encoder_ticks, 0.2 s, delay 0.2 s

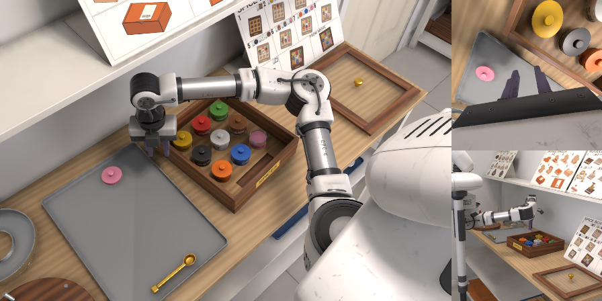R joints 49 101 -85 100 -78 93 -83, 747 22 98, -1 1 -100, -71 -71 0, 32. Torso joints 562. Base. Camera 205 351 967, 39 -42 -82, -73 -68 1
2600,3194,1086,3182,1160,3110,1104,32,562,0,0,2048

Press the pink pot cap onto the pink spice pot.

2418,3180,1043,3001,1132,3097,1098,32,562,0,0,2048
